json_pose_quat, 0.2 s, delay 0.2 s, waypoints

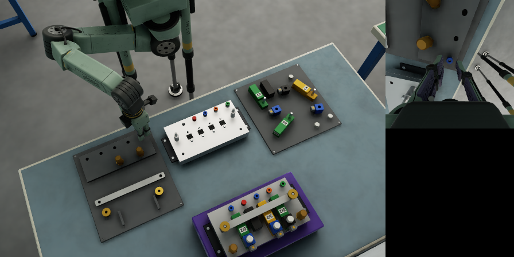R 506 -210 53, -1 0 -100, -96 -29 1, 28. Base. Camera 1079 -246 1149, -41 17 -90, 41 91 -2
{"arm": {"position": [0.506, -0.210, 0.053], "rotation": [0.003, 0.804, -0.595, -0.003], "gripper": 0.028}, "base": [0.000, 0.000, 0.000]}

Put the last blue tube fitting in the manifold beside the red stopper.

{"arm": {"position": [0.507, -0.208, 0.039], "rotation": [0.000, 0.806, -0.592, 0.001]}}
